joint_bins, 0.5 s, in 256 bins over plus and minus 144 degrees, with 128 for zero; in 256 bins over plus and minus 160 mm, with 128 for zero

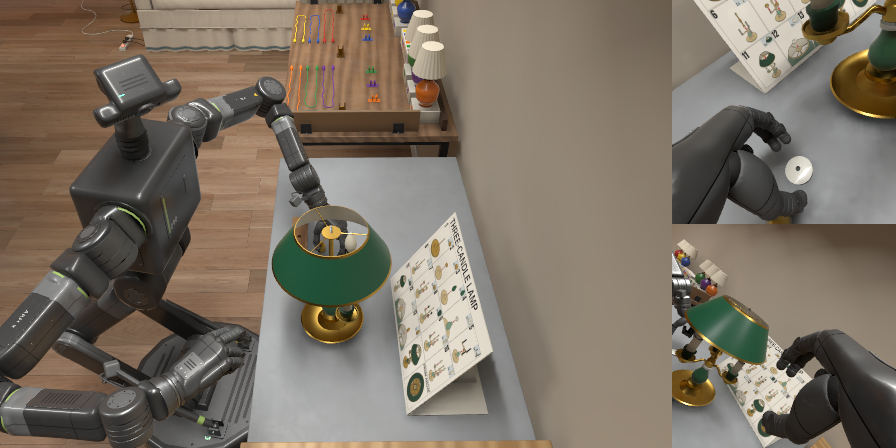R joints 119 112 -105 111 153 -62 -70, 331 -374 340, 35 54 -76, 41 64 65, 49, tips 15 15 124, 24 79 125, 6 78 125, -10 40 66, -22 39 60. L joints 71 66 -99 119 37 -33 70, 412 191 55, -7 -30 -95, -98 22 0, 55, tips 15 -12 124, 24 -82 125, 6 -81 125, -10 -40 66, -21 -39 60. Torso joints 259. Base. Camera 612 -890 1197, -12 72 -69, 99 16 0

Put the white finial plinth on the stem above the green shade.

128 128 128 128 128 128 128 130 128 128 128 128 128 128 128 128 128 128 128 128 128 128 128 128 128 128 128 128 128 128 190 128 145 127 122 112 127 128 155 91 128 128 128 128 128 128 128 128 128 128
